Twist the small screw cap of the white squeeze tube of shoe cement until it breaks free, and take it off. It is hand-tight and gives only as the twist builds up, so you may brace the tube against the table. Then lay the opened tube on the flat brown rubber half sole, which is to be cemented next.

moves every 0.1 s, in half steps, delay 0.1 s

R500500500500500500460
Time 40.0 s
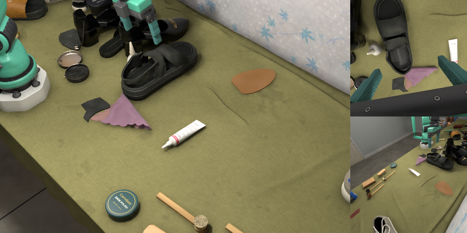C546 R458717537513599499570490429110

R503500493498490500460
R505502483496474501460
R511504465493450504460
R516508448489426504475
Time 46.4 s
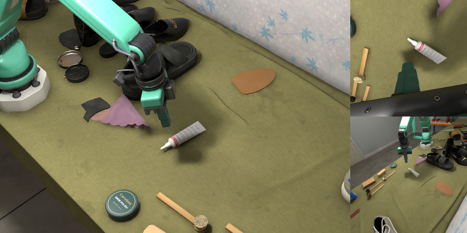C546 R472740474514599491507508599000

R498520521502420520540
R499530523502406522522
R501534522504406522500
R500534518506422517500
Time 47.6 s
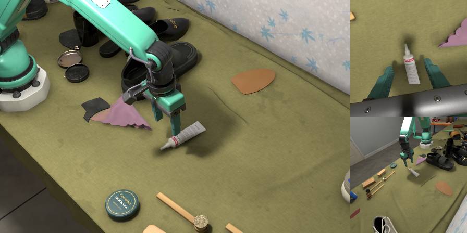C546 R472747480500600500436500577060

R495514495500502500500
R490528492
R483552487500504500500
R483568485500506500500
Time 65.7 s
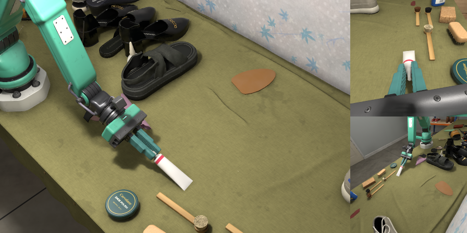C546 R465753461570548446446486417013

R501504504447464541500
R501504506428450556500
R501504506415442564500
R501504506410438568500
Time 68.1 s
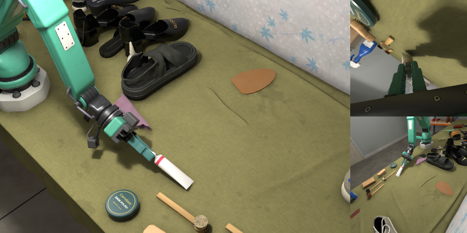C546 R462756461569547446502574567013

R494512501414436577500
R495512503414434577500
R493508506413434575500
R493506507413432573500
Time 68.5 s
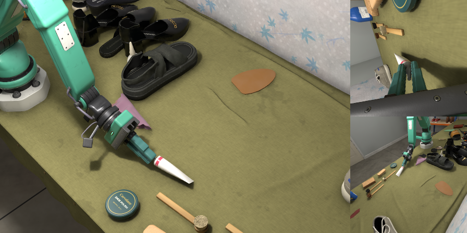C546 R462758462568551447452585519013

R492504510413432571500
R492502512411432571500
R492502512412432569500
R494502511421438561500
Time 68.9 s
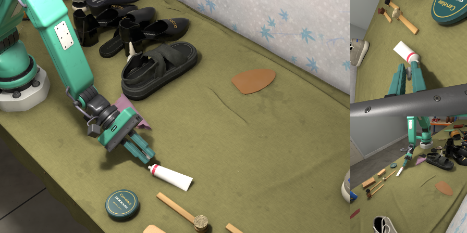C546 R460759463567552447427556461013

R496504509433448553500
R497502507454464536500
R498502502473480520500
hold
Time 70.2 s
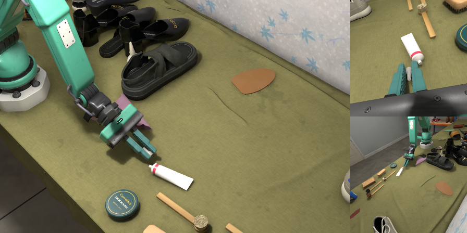C546 R462760468569552450435513425013

R522524528503492504513
R511518516
hold
hold
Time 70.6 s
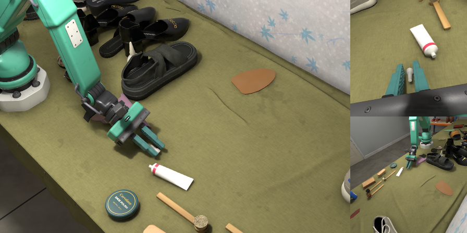C546 R466763473570555454439513422026

hold
hold
R497482496
R496464489500502500527
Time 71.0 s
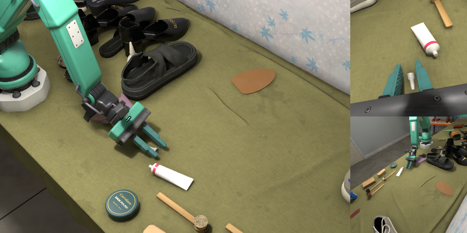C546 R466764473570555454439513422026

R496450468500506502500
R497448447503510504500
R504458428503512505500
R510472420505514505500
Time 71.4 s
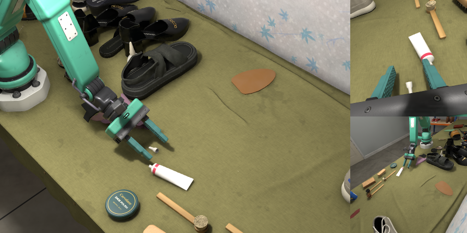C546 R466757468568556452436513424053

R512488430503510505500
R512498449503508504500
R508502470
hold
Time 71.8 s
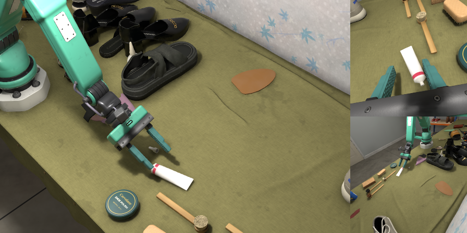C546 R468754458564558450432513428053

hold
hold
hold
R503514495500500500497
R509526492
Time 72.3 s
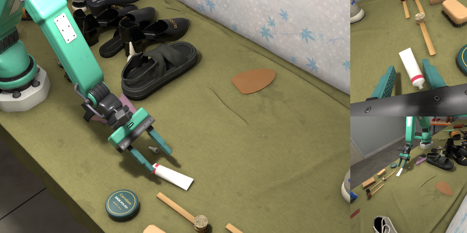C546 R468755457564559450432513428053

R514540487
R516546487
R512542489
R509532492
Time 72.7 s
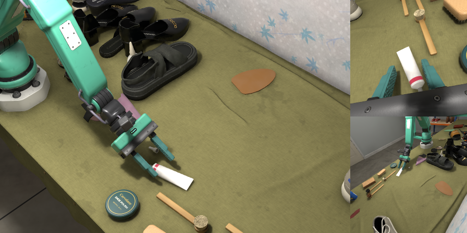C546 R470760455564559450432513428050

R505518495
R502510498500500500497
hold
hold
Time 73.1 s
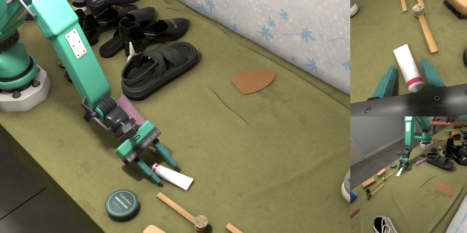C546 R471764454564559450432513428050

R500500500500500500497
hold
R500500500500500500497
hold
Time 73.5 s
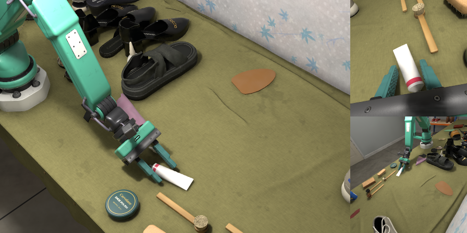C546 R471764454564559450432513428044

R500500500500500500497
hold
R500500500500500500497
hold
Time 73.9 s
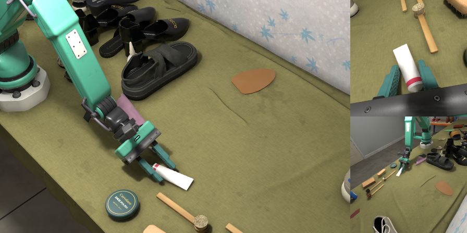C546 R471764454564559450432513428038

R500500500500500500497
hold
R500500500500500500497
hold
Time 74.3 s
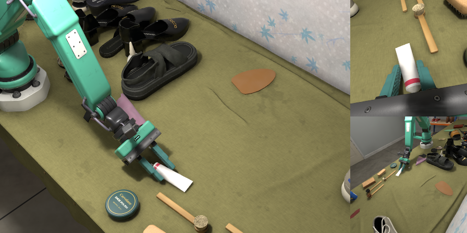C546 R471764454564559450432513428032

R500500500500500500497
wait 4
R506482507500498500500
R514462520500496500500
R536442548500488500500
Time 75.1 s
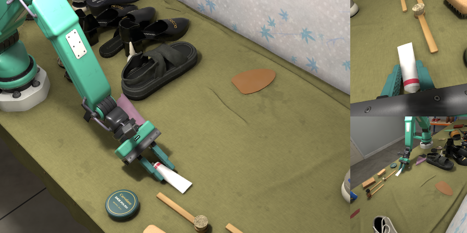C546 R471763454564559450432513428030

R559434580500480500500
R577438607500474500500
R589448623500470500500
R594462632500468498500
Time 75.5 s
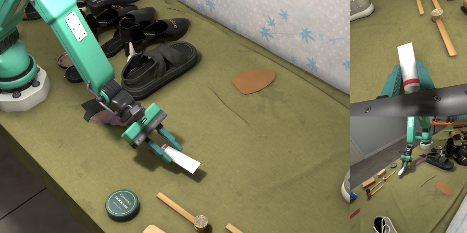C546 R478754464568559455438513423030

R597470635500468498500
R598478637500468498500
R600482639500468498500
R598490641500468500500
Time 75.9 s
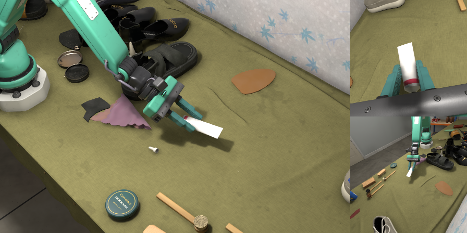C546 R493749484575558467452513413030

R598494641500468500500
R597498641500470500500
R596502639500470498500
R596508639500472498500
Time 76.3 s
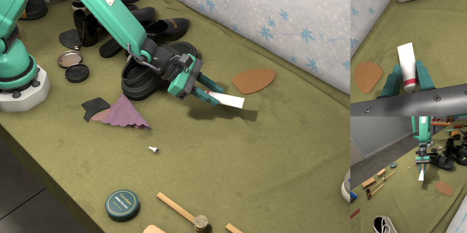C546 R508748505579558480467512406030

R596514638500474498500
R591520632500476500500
R582526620500478500500
R562530593500484500500
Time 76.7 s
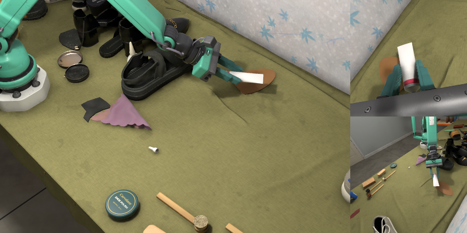C546 R523749526581558492482512402030

R542530563500490498500
R521522534
hold
hold
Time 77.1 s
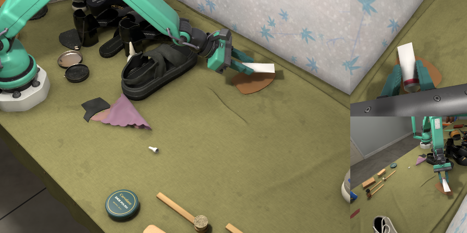C546 R531754538582557498489512401030

R501500504500500500500
hold
hold
R499510496
R499522494
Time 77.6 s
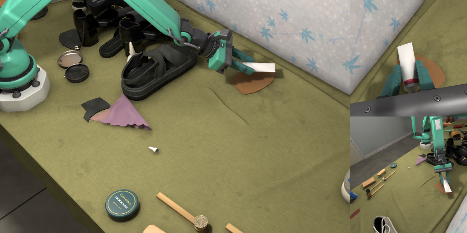C546 R532754539582557498489513401030

R498536492
R499540494
R499536496
R499526496500502500514
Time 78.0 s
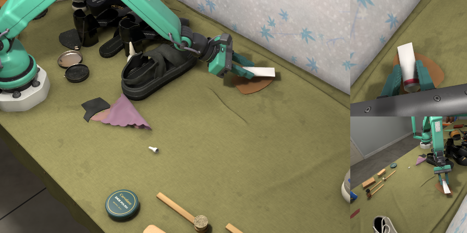C546 R532759538582557498489512401030

R500516498
hold
R500502500500500500500
hold
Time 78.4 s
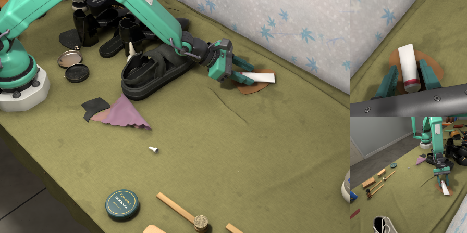C546 R532762538582557498489513401044

hold
R494490501
R488476502500500500526
R476450501
R464426501
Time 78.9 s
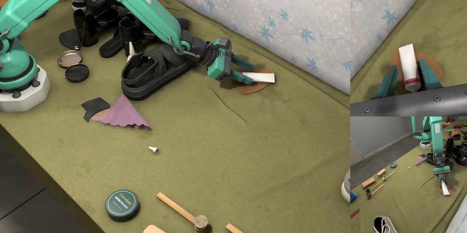C546 R531760538582557498489513401044

R449412502
R437404503
R431408502
R429414502
